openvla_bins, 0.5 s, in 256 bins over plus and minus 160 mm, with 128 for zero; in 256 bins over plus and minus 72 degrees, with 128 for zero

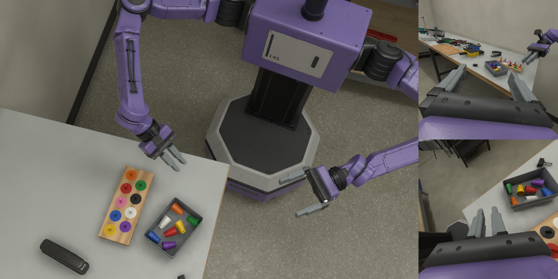R -90 71 1512, 58 68 44, -65 72 -25, 18. L 228 160 1443, -93 34 -16, -38 -83 41, 94. Camera 1530, 7 -42 -90

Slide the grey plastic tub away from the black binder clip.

149 195 129 133 110 130 49 128 128 128 128 128 128 255
